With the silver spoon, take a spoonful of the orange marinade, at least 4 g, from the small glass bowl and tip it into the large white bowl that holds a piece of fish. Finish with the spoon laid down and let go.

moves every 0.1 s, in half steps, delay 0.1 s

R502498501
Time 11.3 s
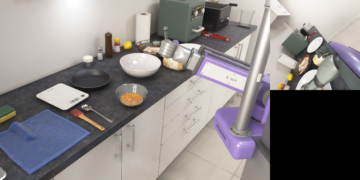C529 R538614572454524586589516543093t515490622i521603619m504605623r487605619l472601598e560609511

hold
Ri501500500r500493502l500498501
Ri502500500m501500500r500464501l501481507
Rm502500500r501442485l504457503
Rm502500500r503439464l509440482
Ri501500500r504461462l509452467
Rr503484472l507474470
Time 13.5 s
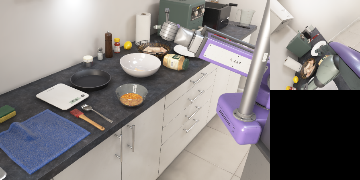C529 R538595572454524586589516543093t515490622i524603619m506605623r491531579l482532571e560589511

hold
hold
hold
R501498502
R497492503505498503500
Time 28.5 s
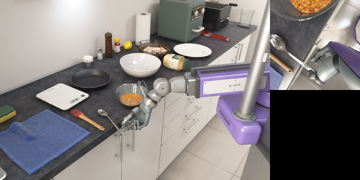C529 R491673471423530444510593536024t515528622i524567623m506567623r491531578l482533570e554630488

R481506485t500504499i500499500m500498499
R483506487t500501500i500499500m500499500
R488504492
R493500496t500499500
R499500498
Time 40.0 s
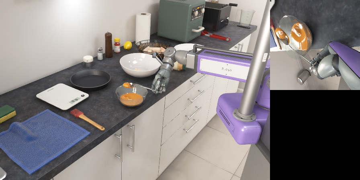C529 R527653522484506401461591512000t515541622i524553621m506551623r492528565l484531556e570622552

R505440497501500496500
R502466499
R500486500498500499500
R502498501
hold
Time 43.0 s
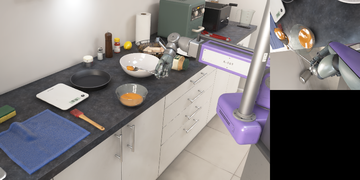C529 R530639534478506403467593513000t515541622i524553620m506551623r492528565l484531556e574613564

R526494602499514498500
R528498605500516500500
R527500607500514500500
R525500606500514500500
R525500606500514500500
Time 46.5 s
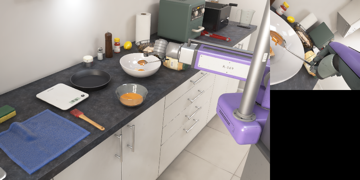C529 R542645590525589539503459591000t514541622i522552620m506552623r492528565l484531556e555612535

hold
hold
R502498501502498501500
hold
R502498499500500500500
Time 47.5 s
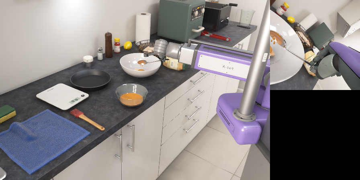C529 R542645590525589539503459591000t514541622i522552620m506552623r492528565l484531556e556612535

hold
hold
hold
hold
hold
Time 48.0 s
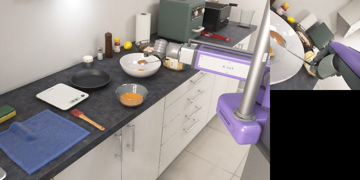C529 R542645590525589539503459591000t514541622i522552620m506552623r492528565l484531556e556612535

hold
hold
hold
hold
hold
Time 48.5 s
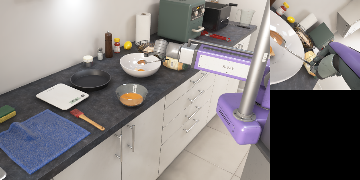C529 R542645590525589539503459591000t514541622i522552620m506552623r492528565l484531556e556612535

hold
hold
hold
hold
hold
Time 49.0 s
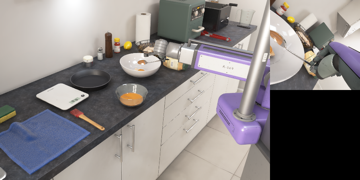C529 R542645590525589539503459591000t514541622i522552620m506552623r492528565l484531556e556612535

hold
hold
hold
Ri496481491m498479487
hold
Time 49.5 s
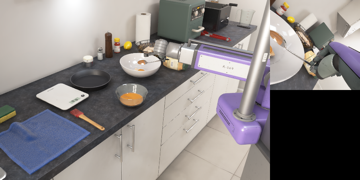C529 R542645590525589539503459591000t514541622i522552620m506552623r492528565l484531556e556612535

hold
Ri495482491
hold
hold
hold
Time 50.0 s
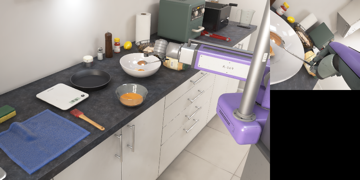C529 R542645590525589539503459591000t514541622i524552620m506552623r492528565l484531556e556612535

hold
hold
hold
hold
hold
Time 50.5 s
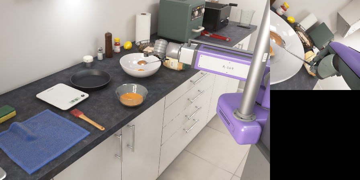C529 R542645590525589539503459591000t514541622i524552620m506552623r492528565l484531556e556612535

hold
hold
hold
hold
hold
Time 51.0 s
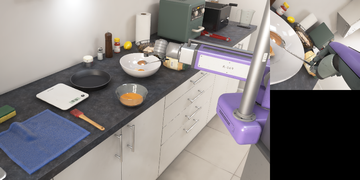C529 R542645590525589539503459591000t514541622i524552620m506552623r492528565l484531556e556612535

hold
hold
hold
hold
hold
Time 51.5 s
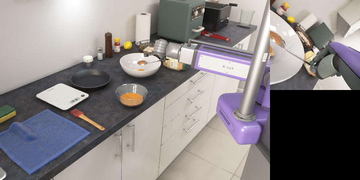C529 R542645590525589539503459591000t514541622i524552620m506552623r492528565l484531556e556612535

hold
hold
hold
hold
hold
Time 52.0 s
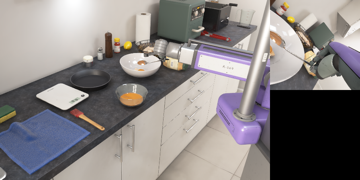C529 R542645590525589539503459591000t514541622i524552620m506552623r492528565l484531556e556612535

hold
hold
hold
Rt506538476i495483492m498478486
hold
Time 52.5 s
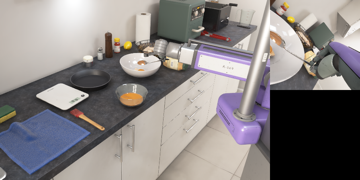C529 R542645590525589539503459591000t514541622i524552620m506552623r492528565l484531556e556612535

hold
hold
hold
hold
hold
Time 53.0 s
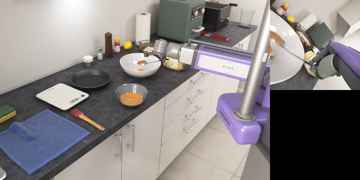C529 R542645590525589539503459591000t515541622i525552620m506552623r492528565l484531556e556612535

hold
hold
hold
hold
hold
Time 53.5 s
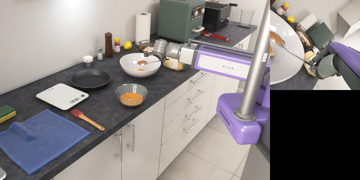C529 R542645590525589539503459591000t515541622i525552620m506552623r492528565l484531556e556612535

hold
hold
hold
hold
hold
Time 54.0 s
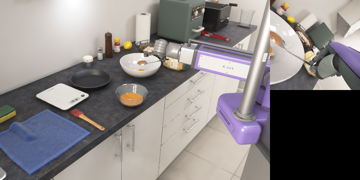C529 R542645590525589539503459591000t515541622i525552620m506552623r492528565l484531556e556612535

hold
hold
hold
Rt507538476i494483492
hold
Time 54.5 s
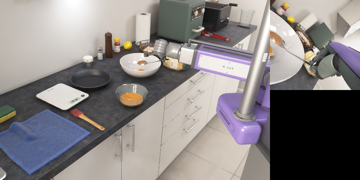C529 R542645590525589539503459591000t515541622i525552620m506552623r492528565l484531556e556612535

hold
hold
hold
hold
hold
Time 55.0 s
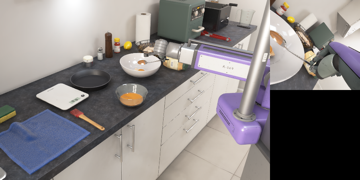C529 R542645590525589539503459591000t515541622i524552621m506552623r492528565l484531556e556612535

hold
hold
hold
hold
hold
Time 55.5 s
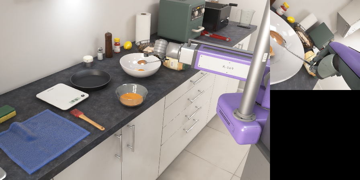C529 R542645590525589539503459591000t515541622i524552621m506552623r492528565l484531556e556612535

hold
hold
hold
hold
hold
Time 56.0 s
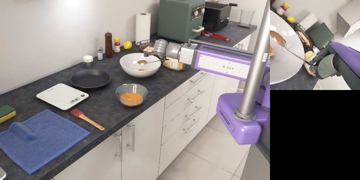C529 R542645590525589539503459591000t515541622i524552621m506552623r492528565l484531556e556612535

hold
hold
hold
hold
hold
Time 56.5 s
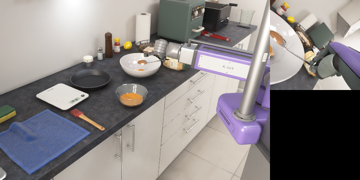C529 R542645590525589539503459591000t515541622i524552621m506552623r492528565l484531556e556612535

hold
hold
hold
hold
hold
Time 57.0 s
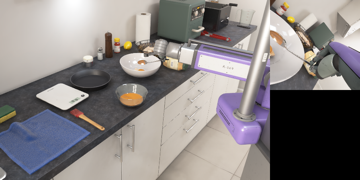C529 R542645590525589539503459591000t515541622i524552621m506552623r492528565l484531556e556612535

hold
hold
hold
hold
hold
